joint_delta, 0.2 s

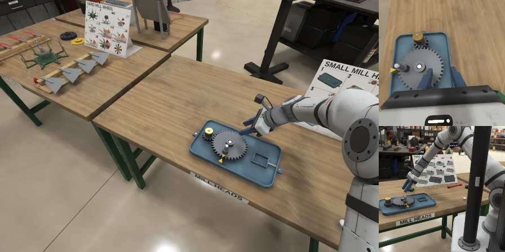R joints -51 42 89 50 47 71, 370 579 89, -30 51 -81, 82 57 6, 45. Torso joints 500. Base. Head 65 49. Camera -44 221 669, 28 60 -75, 91 -42 0

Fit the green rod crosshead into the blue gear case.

R511499518564452512500 B500500500
